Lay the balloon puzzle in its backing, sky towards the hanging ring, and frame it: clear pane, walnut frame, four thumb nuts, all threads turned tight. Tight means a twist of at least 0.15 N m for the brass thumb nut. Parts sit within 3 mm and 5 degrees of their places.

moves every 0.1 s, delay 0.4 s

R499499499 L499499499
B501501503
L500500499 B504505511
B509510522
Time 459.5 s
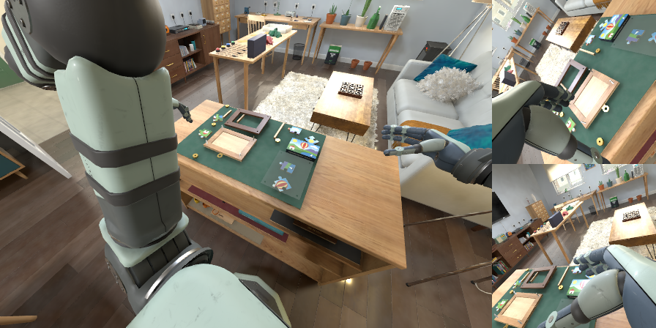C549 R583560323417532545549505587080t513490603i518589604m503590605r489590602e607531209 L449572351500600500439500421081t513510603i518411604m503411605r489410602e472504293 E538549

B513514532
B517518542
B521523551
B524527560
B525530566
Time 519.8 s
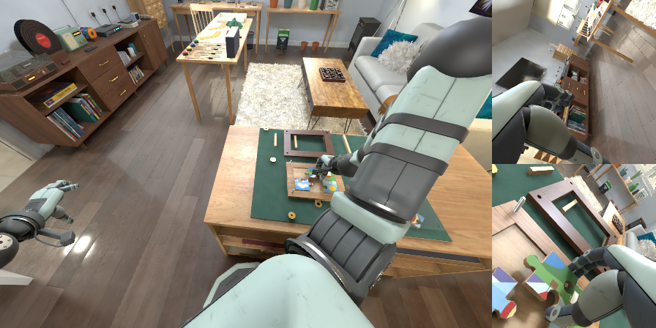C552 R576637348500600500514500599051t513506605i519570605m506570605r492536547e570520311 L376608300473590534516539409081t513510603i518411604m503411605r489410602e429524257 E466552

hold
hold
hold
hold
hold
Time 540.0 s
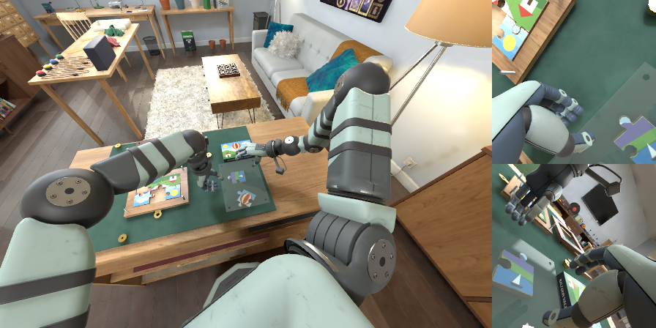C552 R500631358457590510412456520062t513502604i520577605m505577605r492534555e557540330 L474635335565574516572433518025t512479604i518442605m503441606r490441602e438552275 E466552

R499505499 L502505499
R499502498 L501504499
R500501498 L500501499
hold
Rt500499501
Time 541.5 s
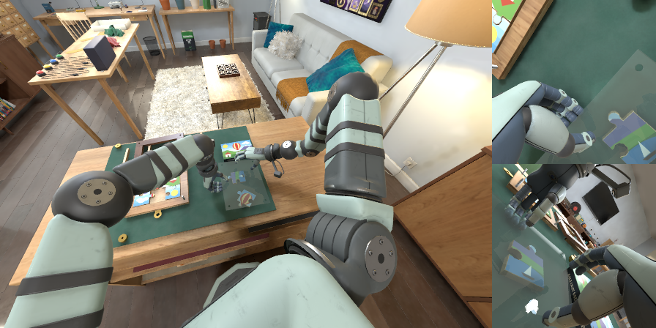C552 R499637358458590510412456520062t513502605i520577605m505577605r492534555e557545333 L479640336565574515573433517025t512479604i518442605m503441606r490441602e443557277 E466552

L499500498i500506500r500505500
L497500498t500496501i500501500m500506500r500505500
L497500498t500497501m500506500r500505500
L498500498t500496500m500506500r500505500
L498500498t500494500i500499500m500506500r500505500e500506501
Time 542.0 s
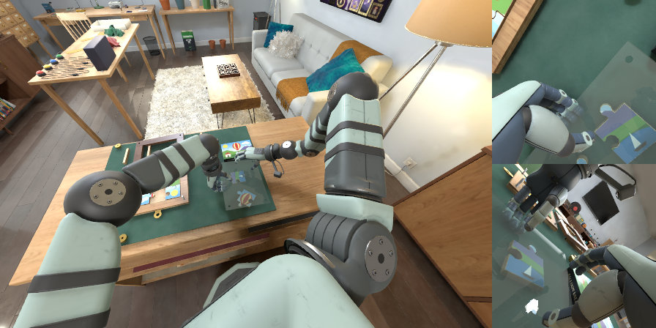C552 R499637358457590510412456520063t513501604i520577605m505577605r492534555e556545333 L482640337565575515573433517022t512478604i518443606m503443606r490443602e446557278 E466552

Lt500494500m500506500r500506500
Lt500495500m500506500r500501500
Lt500496499i500503500m500502499r500502499
Lt501489496i500507498m500503497r500503499
Lt502483493i500510497m500505496r500504498
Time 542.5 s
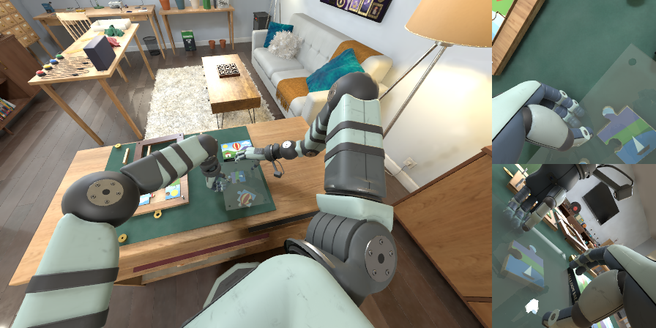C552 R499637358457590510412456520063t512501604i520577605m505577605r492534555e556545333 L481640337565574515573433517011t513472605i518444606m503452606r490450603e445558278 E466552

Lt502482492i500509497m500506496r501504498
Rt500500501 Lt502483493m501508496r501505498
hold
L499500498
L498500498
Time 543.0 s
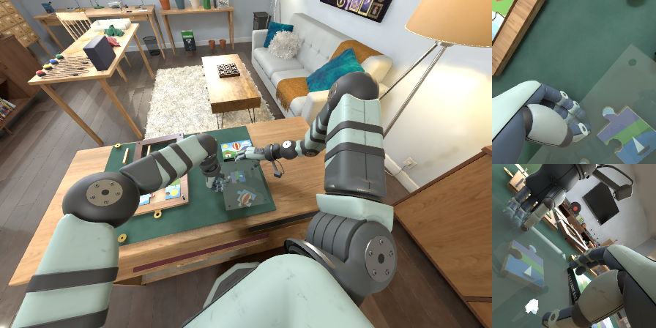C552 R499637358457590510412456520064t512501604i520577605m505577605r492534555e556545333 L481640337565574515572433517004t513468604i518450604m503454606r489452603e445558278 E466552

Rt501500499
hold
hold
hold
R500486499
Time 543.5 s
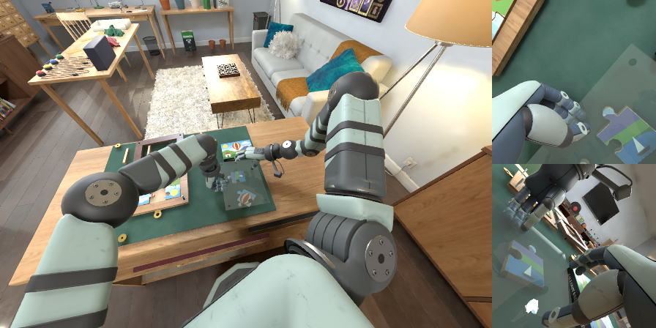C552 R499637358458590510412456520063t513502605i520577605m505577605r492534555e556545333 L481640337565574515572433517002t513467604i518451604m504455605r489452602e444558278 E466552

R501474500
R507469503
R516471506t499500500 L499499497500500498500
R525476512 L499497498502500490500
R532481516 L499495498504500482500
R534483518 L498492498505500478500
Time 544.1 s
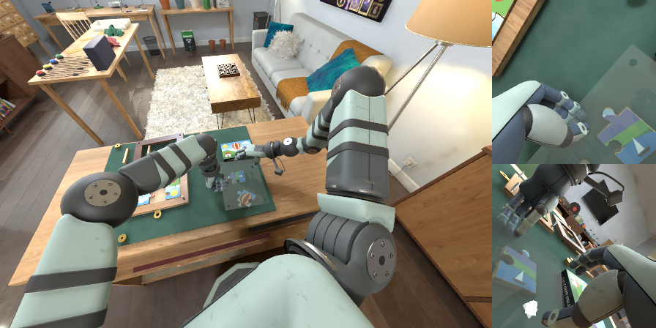C552 R499631358457590510412456520063t513501604i520577605m505577605r492534555e557540330 L480640337565574515572433517002t513467604i518451604m504455605r489452602e444558278 E466552

R535484518 L499491498505500477500
R536484517 L501489498505500476500
R534486516 L503487499505500476500i499502500m500508497r501504498
R521491509 L503485499506500477500
R507496502 L503484499506500477500
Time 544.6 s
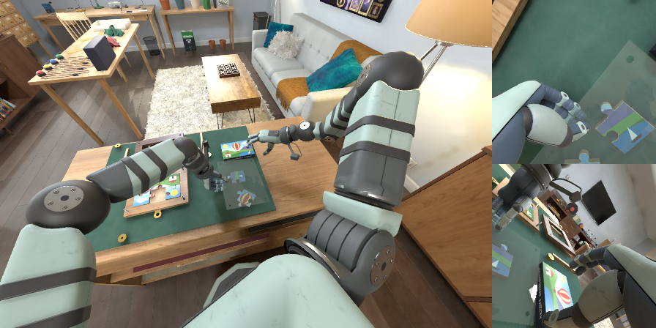C552 R513620366457590510412456520063t512501604i520577605m505577605r492534555e565533324 L481638337580557518555418513000t513466604i518453603m504455605r490453602e429561274 E466552

L502481499505500478500i500503499r500499500
L502479499505500480500
L502476499504500483500
L502475499503500486500t499485494
L501483499502500492500
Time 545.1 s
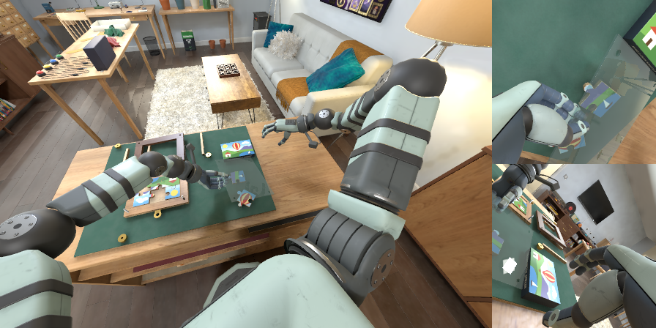C552 R526614372457590510413456520063t512501604i520577605m505577605r492534555e572535322 L482629337596515522515401503000t514465604i517453604m503456605r490457600e411572266 E466552

L500494498501500497500
hold
L499499499
Lt497486493i500505498
hold
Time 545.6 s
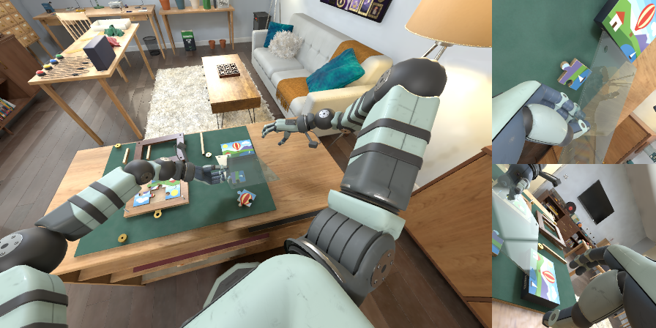C552 R527614372457590510412456520063t512501604i520577605m505577605r492534555e572535322 L484617337597487522487401497000t515465604i517452604m503457605r490455601e406579262 E466552

L501499498
R499498499 L501499499
L501499499
hold
hold
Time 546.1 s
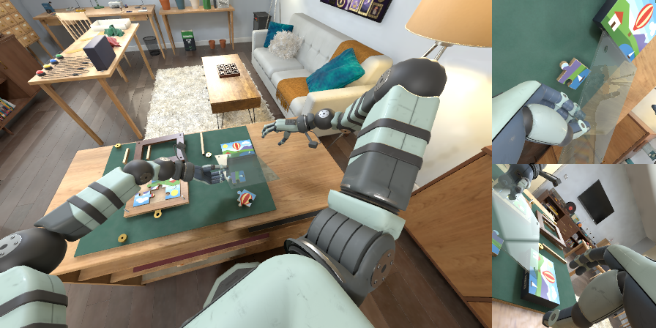C552 R526614372457590510412456520063t512501604i520577605m505577605r492534555e572535322 L483617337596486522486401497000t514465604i517452604m503457605r490455601e406579261 E466552

L490491494504499504500
L480484489507498509500
R499499497 L476480486509497512500
L476481486509496512500
L473482485509495510500t496485494i500504499m501507496
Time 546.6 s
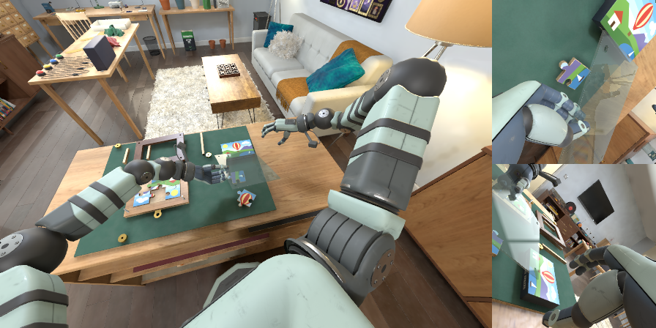C552 R526614373457590510412456520063t512501604i520577605m505577605r492534555e572535322 L484617337596486522487401497000t514465604i517452604m503457605r490455601e406579262 E466552

L469484483508494509500
R500499499 L465486481506492507500
L463488480504490506500e480493466
L460491478502488505500e481497463
L458493477500487503500
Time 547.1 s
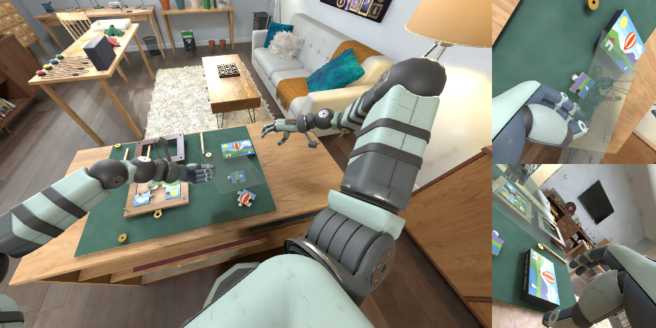C552 R526614372457590510412456520063t512501604i520577605m505577605r492534555e572535322 L471609331596502528507402482000t514465604i517452604m504457605r490455601e395568251 E466552

L458495476499487502500
L459495477499487502500
L458496477498486502500
L459496477497486502500
L459496477498486502500
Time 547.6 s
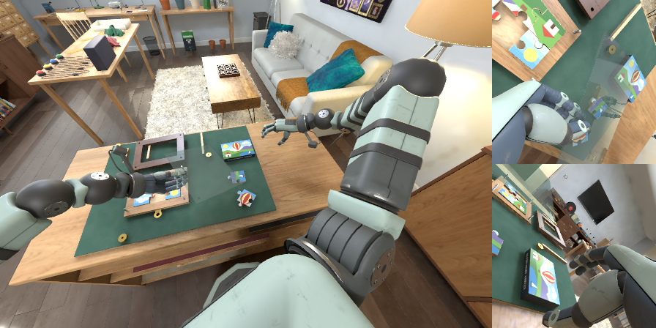C552 R526614373457590510412456520063t512501604i520577605m505577605r492534555e572535322 L450604322588510547522405479000t514465604i517452604m504456605r490455601e385564231 E466552

L459496477498486501500
L458496477497487501500
L458496477497486501500
L459496478498486501500e502505473
L459496478498486501500
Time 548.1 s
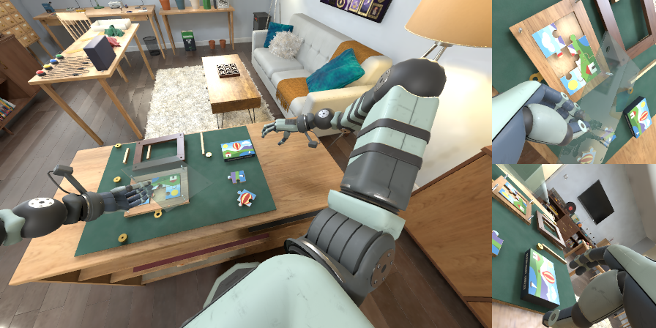C552 R526614373457590510412456520063t512501604i520577605m505577605r492534555e572535323 L427602310572516568530405490000t514465604i517452604m504456605r490455601e381562210 E466552

L459496478497486501500
L459496478497486501500t495486493
L459496478497486500500
L459496478497486500500
L460496478497487500500
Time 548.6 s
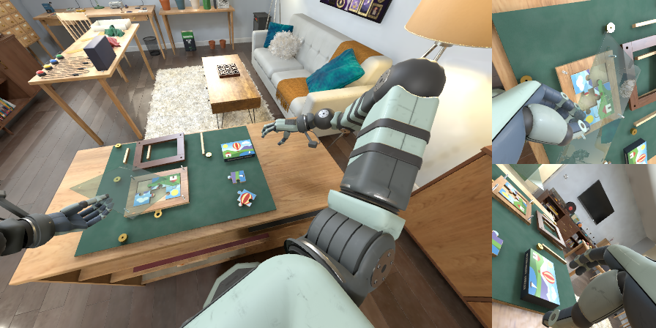C552 R526614373457590510412456520063t512501604i520577605m505577605r492534555e572535323 L403600299551521583533406503000t514465604i517452604m504456605r490455601e382563193 E466552

L459496478497486500500
L459496478497486500500
L459496479497486500500
L459495479497486500500
L459495479497486500500
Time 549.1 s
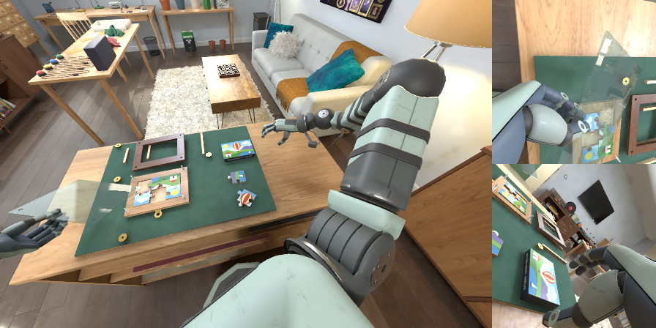C552 R526614373457590510412456520063t512501604i520577605m505577605r492534555e572535323 L380599288528527592531407518000t513465604i517452604m504456605r490455601e384564184 E466552

L460496479498486500500
L463496481498487499500
L477497487498492499500
L493498495500497500500
hold
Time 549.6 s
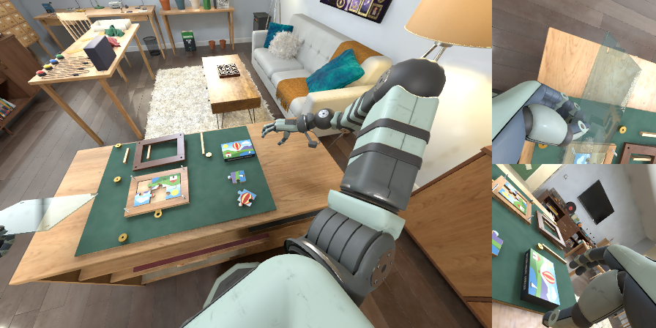C552 R526614373457590510412456520063t512501604i520577605m505577605r492534555e572535323 L356597277504533594524408531000t513465604i517452604m504456605r490455601e385563181 E466552

L502499500
L501499500500500501500
hold
B501504501
B506516503
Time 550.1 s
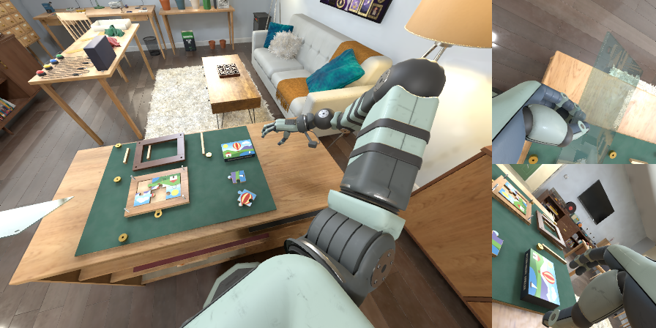C552 R526614373457590510412456520063t512501604i520577605m505577605r492534555e572535323 L345596271492534594519408535000t513465604i517452604m504456605r490455601e385563181 E466552

B511531506
B514540508
B514541508
B511532506
B506516503
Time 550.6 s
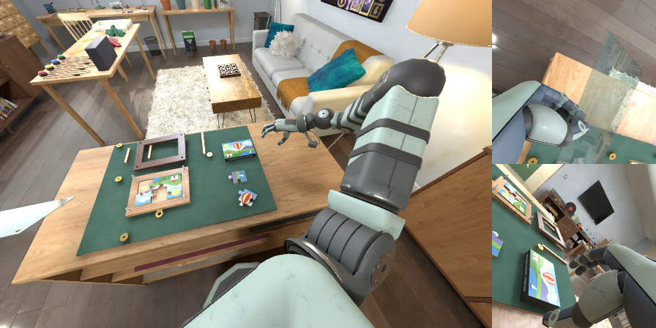C552 R526614373457590510413456520063t512501604i520577605m505577605r492534555e570535322 L344595272492535593521409536000t513465604i517452604m504456605r490455601e383563181 E466552

L510493501
hold
hold
hold
hold
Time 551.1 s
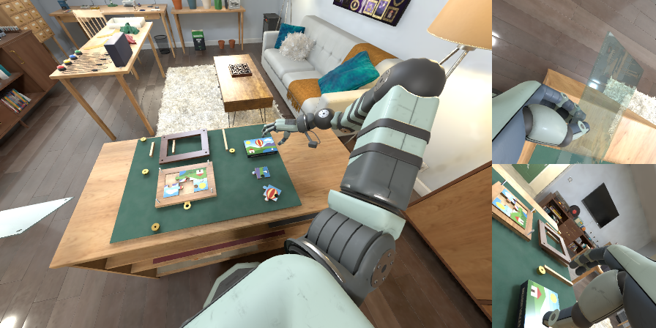C552 R528613373458590510412457520063t512501604i520577605m505577605r492534555e576535324 L346598272492534594519408535000t513465604i517453604m504456605r490455601e388563182 E466552

hold
hold
hold
hold
R500502487501491493500
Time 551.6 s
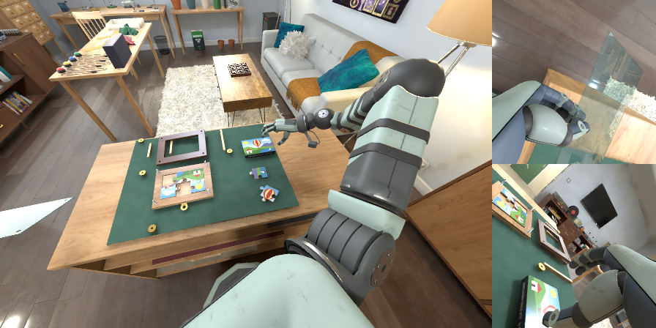C552 R526614373457590510412456520063t512501604i520577605m505577605r492534555e572535323 L345596272492535593520409536000t513465604i517453604m504456605r490455601e385563181 E466552

R499505475502482485500t500497500i500503500m500503500
R499506471503479482500
R499507470504479483500
R500507470506478484500
R501507469506477485500
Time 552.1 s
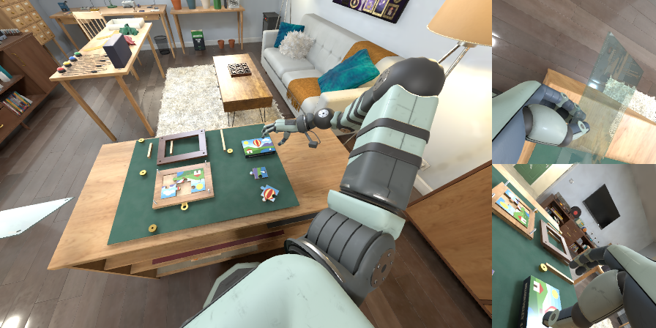C552 R526615371460591509410459515063t512501604i520577605m505577605r492534555e570534323 L345596272492535593520409536000t513465604i517452604m504456605r490455601e384563181 E466552

R500508467505476488500
R501509465504474491500
R502509465501473493500
R502509464499472495500
R502510465497472496500
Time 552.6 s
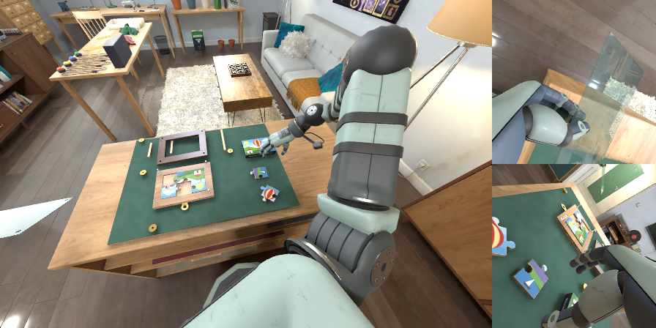C552 R527619355488599507404490474069t512498604i520580605m505580605r492534555e550524322 L345596272492535593520409536000t513465604i517452604m504456605r490455601e385563181 E466552

R502511465495473497500
R501515470495477497500
R501520478497483498500
R501522488499490499500
R502521496
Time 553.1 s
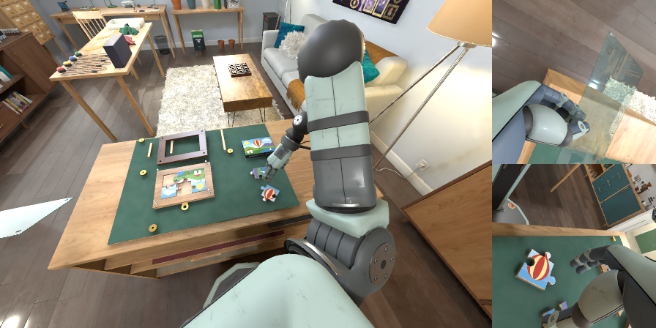C552 R528624336497600506429502430069t512498604i520580605m505580605r492534555e530523321 L345596272492535593520409536000t513465604i517452604m504456605r490455601e385563181 E466552

R502513500
hold
hold
hold
hold
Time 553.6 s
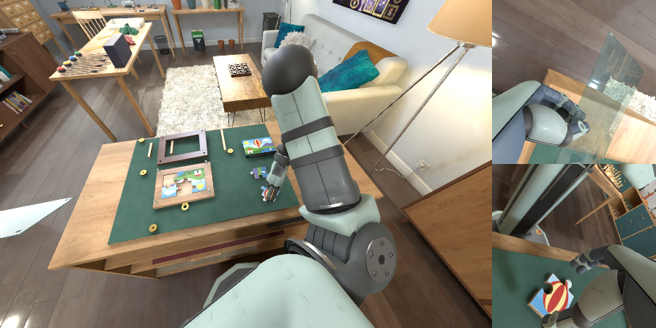C552 R528634326500600501450500413069t512498604i520580605m505580605r492534555e519531323 L345596272492535593520409536000t513465604i517452604m504456605r490455601e385563181 E466552

hold
R502501501
hold
R502500500
hold
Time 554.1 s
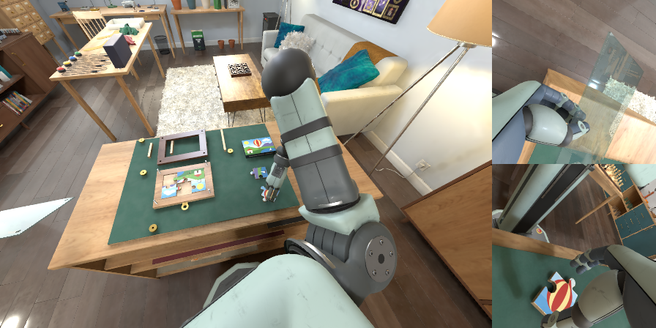C552 R528635326500600501450500413069t512498604i520580605m505580605r492534555e519532324 L345596272492535593520409536000t513465604i517452604m504456605r490455601e385563181 E466552

hold
R501506498
R500511496500501500500
R500513496
R500512497
R501511498
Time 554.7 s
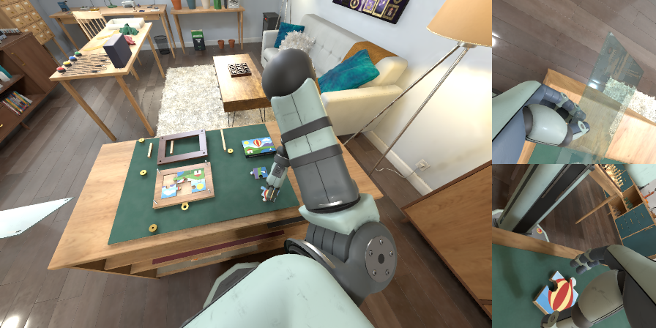C552 R528636326499600501450500414069t512498604i520580605m505580605r492534555e519532324 L345596272492535593520409536000t513465604i517452604m504456605r490455601e385563181 E466552

R501510499
R501506500
R501502500
Rt500505500i500497500m500496501
Rt500509500i500493500m500492501
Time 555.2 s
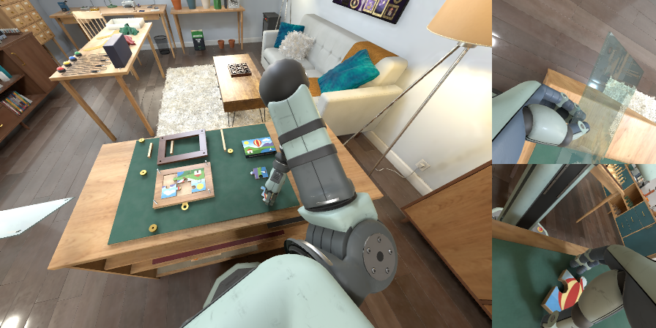C552 R528642325500600501449500414069t512498604i520580605m505580605r492534555e519537327 L345596272492535593520409536000t513465604i517452604m504456605r490455601e385563181 E466552

Rt500511500i500490500m500489501 Lt496486494m500509495
Rt500506500i500489500m500488501
Rt500505500i500495500
Ri500501500m500499500
Rt501509500i500499500m500498500r500500498
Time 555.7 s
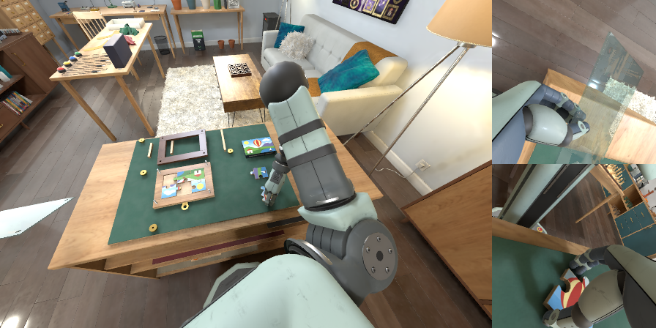C552 R528643325499600500449500414061t512504604i520576605m506578605r492534555e519538328 L345596272492535593520409536000t513465604i517453604m504456605r490455601e385563182 E466552

Rt501510500i500497500m499497500
Ri499494500m499495500r500500498
Rm499494500r500500498
Rt502508500m500493500r500500498
Rr500500498
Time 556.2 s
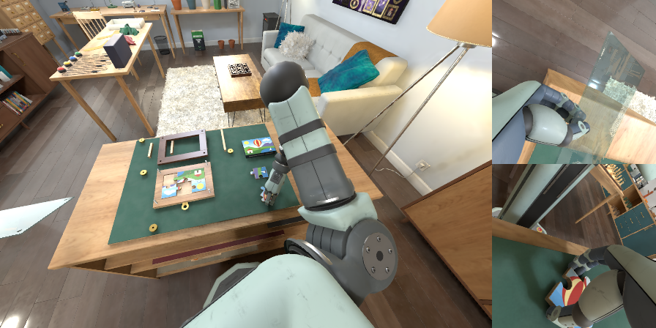C552 R528643325499600500449499414055t512508604i520574605m506578605r492534554e519538328 L345596272492535593520409536000t513466604i517453604m505456605r490455601e385563182 E466552

hold
Rt501504500i500497500m500498500
Rt499500500i501500500m500501500r500500501
Rt500499500i500501500
Rm500502500
Rt500498500i499501500m500502500
Rt500497500m500503500
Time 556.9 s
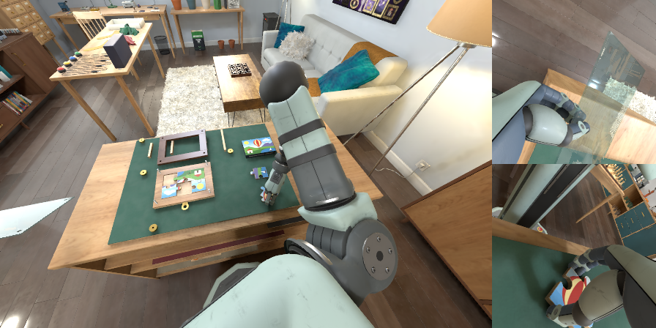C552 R528643325499600500449500414053t512509605i520574605m506576605r492534551e519538328 L345596272492535593520409536000t513466604i517453604m505456605r490455601e385563182 E466552

Rt500495500i500502500m500504500
Ri500502500m500505500
Rt500494500m500505501
hold
R501501499500502500500t500496500i500502500m499504501
R499500499500506500500t500499500
R498501499500507500500t500502500i500499500
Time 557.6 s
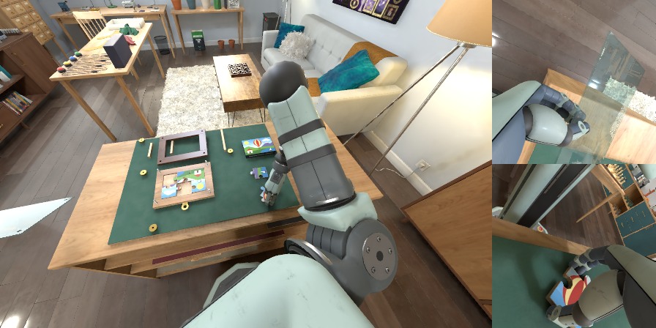C552 R528643325500600501449500414057t512508604i520576605m505578604r492534552e519538327 L345596272492535593520409536000t513466604i517453604m505456605r490455601e385563182 E466552

R499502499i500498500
hold
hold
Rt501503500i500497500m500497500r500500504
R500502500501501500500t501505500i500495500m500493500
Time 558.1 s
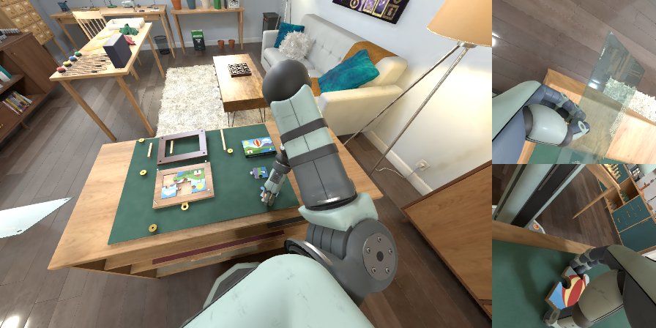C552 R527643325499600500444500417063t512503604i520578605m505581605r492534552e520537328 L345596272492535593520409536000t513466604i517453604m505456605r490455601e385563181 E466552

Ri500495500m500489500
Ri500494500m499487500
Rt500505500
Rt500501500i500499500m500495500
Rm500495500
Rt500505500i500497500m500498500r500500499
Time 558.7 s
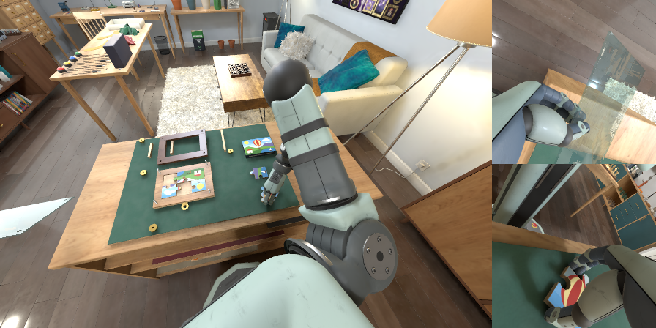C552 R527643325499600500443500418056t512506604i520573605m506577605r492534556e521537328 L345596272492535593520409536000t513466604i517453604m505456605r490455601e385563182 E466552

Rt500509500i499495500m500496500r500500497
Rt500510500
Ri499494500m500495500
Rr500500498
Rr500500498
hold
Rr500500498
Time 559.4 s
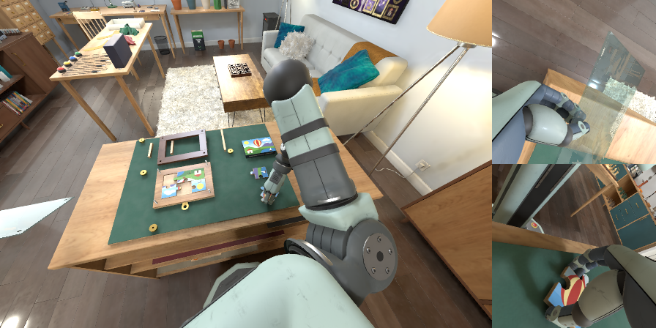C552 R527643325499600500443500418052t512507605i520572605m506572605r492534553e521537328 L345596272492535593520409536000t513466604i517453604m505456605r490455601e385563182 E466552

Re505499501
Re516491500
Rr500500498e526487500
Re531487500
Re532490500
Rr500501498e533492499 Lt497485494m499509496
R503502501500500499500e534495499
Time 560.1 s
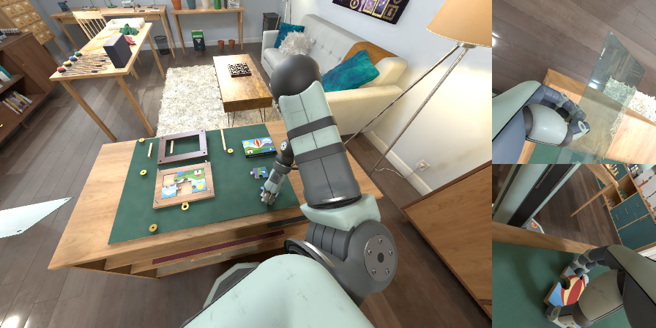C552 R527643325499600500443500418052t512507605i520571605m506572605r492534550e524535328 L345596272492535593520409536000t513466604i517453604m505456605r490455601e385563182 E466552

Re534498499
R502497500 Lm500506497
R502490500
R498479500
R495470499
